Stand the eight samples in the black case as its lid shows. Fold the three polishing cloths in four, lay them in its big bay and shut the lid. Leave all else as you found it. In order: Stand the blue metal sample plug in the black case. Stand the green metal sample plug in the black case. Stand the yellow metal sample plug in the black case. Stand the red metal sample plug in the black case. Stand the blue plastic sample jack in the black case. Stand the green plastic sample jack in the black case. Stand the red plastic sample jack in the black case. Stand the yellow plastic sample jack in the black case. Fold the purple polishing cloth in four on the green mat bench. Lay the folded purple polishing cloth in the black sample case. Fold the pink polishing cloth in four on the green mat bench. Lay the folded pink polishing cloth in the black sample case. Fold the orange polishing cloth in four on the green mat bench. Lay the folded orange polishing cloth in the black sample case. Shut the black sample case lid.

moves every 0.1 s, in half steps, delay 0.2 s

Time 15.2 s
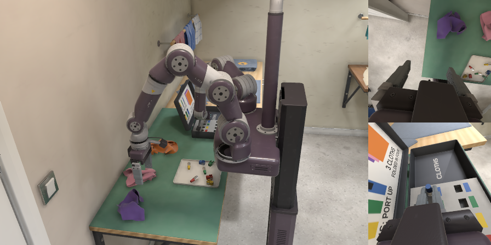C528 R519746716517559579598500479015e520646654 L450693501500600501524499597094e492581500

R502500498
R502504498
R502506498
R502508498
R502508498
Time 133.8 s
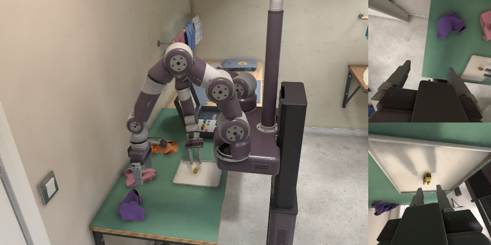C528 R500751596502580440600500503035e493637637 L450693501500600501524499597094e491580500

R500496502490534501500
R500496502492534503500
R500498502494528503500
R500498502496520502500
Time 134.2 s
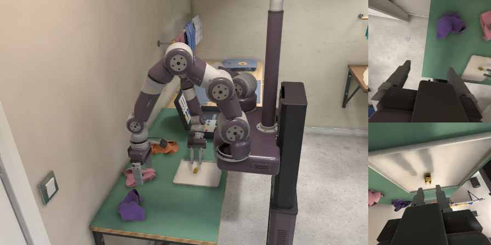C528 R500751597486576437598500478032e499640644 L450693501500600501524499597094e491580500

hold
R500498500498504500500
hold
hold
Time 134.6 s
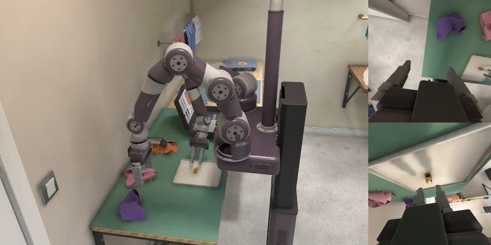C528 R500750597477574437594500466032e501641647 L450693501500600501524499597094e491580500

hold
hold
R504498496
hold
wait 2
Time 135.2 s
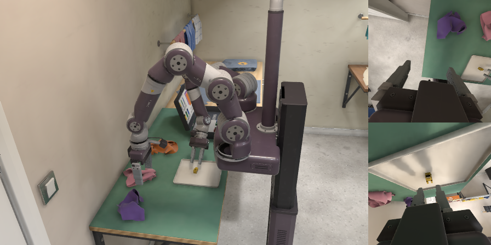C528 R500750597477574437594500466032e501641647 L450693501500600501524499597094e491580500

R502510500
R502522500
R502532500
R502536500
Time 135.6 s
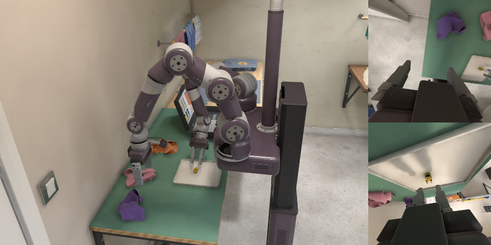C528 R500752597477574437594500466032e501644647 L450693501500600501524499597094e491580500

R504532500
R504522500502502500500
R502510500
hold
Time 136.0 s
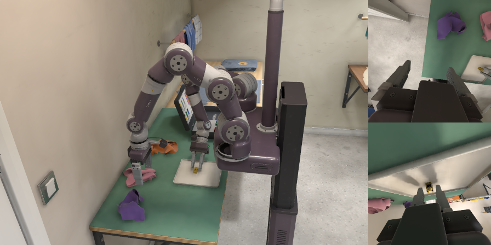C528 R500759597477574437594500466032e502650647 L450693501500600501524499597094e491580500

hold
hold
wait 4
R500500500500500500492
hold
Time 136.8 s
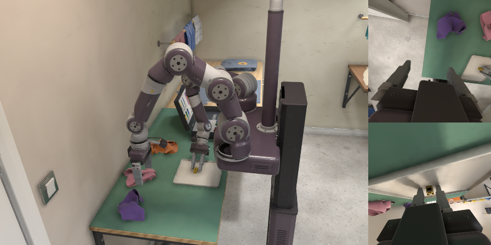C528 R500760597477574437594500465032e502651647 L450693501500600501524499597094e491580500

R502498500500500500492
hold
R502498500500500500492
hold
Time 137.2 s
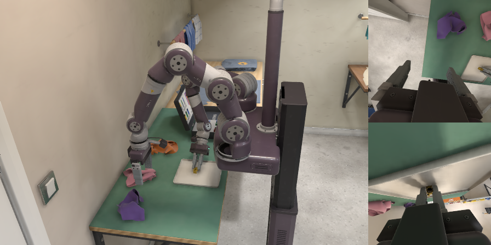C528 R500760597477574437594500465019e502651647 L450693501500600501524499597094e491580500

hold
hold
R502498498500500500493
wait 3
R502474500
R502444502500500502500
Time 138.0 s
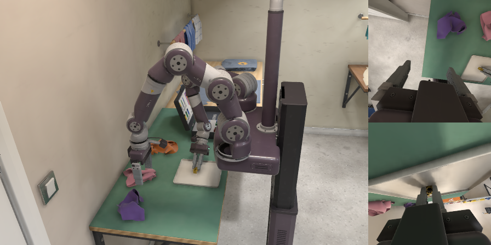C528 R500760597477574437594500465017e502651647 L450693501500600501524499597094e491580500

R501420510503500506500
R503412522507500511500
R503430542512502519500
R505456558517502526500
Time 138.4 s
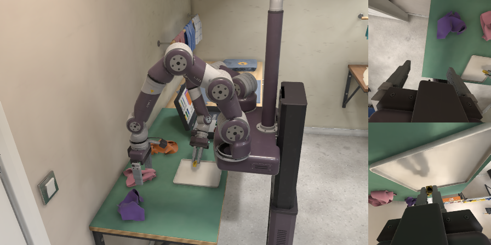C528 R500746600474575440594505465017e504636648 L450693501500600501524499597094e491580500

R506474564522504530500
R506482566525506527500
R504484564529506523500e550484532 Le502500500
R505486560531508521500
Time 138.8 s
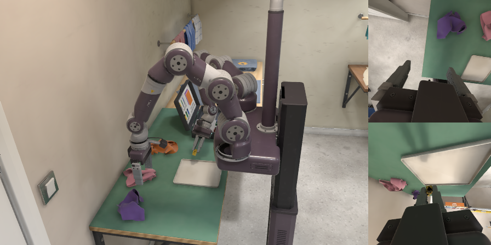C528 R501739613457577452589528465017e517628656 L450693501500600501524499597094e491580500

R507488556532510518500
R509490555534510516500
R509490555536510512500
R511490555535510510500
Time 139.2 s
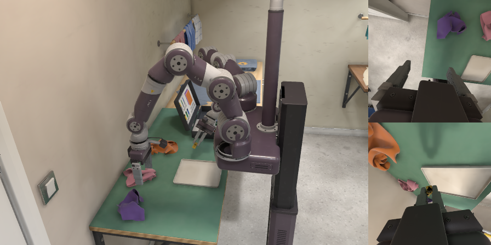C528 R502736625444578473582547469017e526626661 L450693501500600501524499597094e491580500

R512490553535510508500
R514492551535510506500
R516492550537510504500
R516492550536512502500
